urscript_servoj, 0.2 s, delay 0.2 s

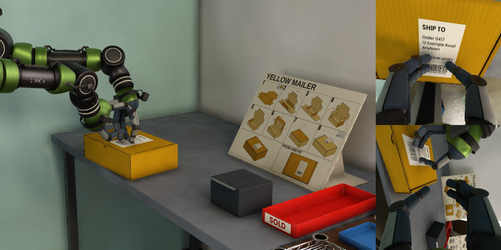R joints -12 -38 117 11 -53 -4, 372 -132 973, 88 27 -39, 42 -6 90, 32, tips 0 -25 145, 12 23 147, -12 24 147. L joints -26 4 83 37 -70 111, 446 -29 896, 0 0 -100, 3 -100 0, 27, tips 0 22 146, 12 -22 146, -12 -22 147. Torso joints 801. Base. Camera -445 -1479 1398, 59 76 -27, 79 -61 0
servoj([-0.2026, -0.6648, 2.0498, 0.1944, -0.9294, -0.0613]) # right
rq_move(191) # right
set_thumb([0.000, -0.025, 0.145]) # right
set_index([0.012, 0.023, 0.147]) # right
set_middle([-0.012, 0.024, 0.147]) # right
servoj([-0.4579, 0.0713, 1.4544, 0.6472, -1.2261, 1.9292]) # left
rq_move(201) # left
set_thumb([0.000, 0.022, 0.146]) # left
set_index([0.012, -0.022, 0.146]) # left
set_middle([-0.012, -0.022, 0.147]) # left
set_torso([0.801])
set_base([0.000, 0.000, 0.0000])

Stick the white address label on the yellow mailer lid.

servoj([-0.2016, -0.6651, 2.0497, 0.1948, -0.9290, -0.0625]) # right
set_index([0.012, 0.024, 0.146]) # right
servoj([-0.4703, 0.0397, 1.5142, 0.6390, -1.2408, 1.9571]) # left
rq_move(197) # left
set_thumb([0.000, 0.023, 0.146]) # left
set_index([0.012, -0.023, 0.146]) # left
set_middle([-0.012, -0.023, 0.147]) # left
set_base([0.000, 0.000, 0.0002])
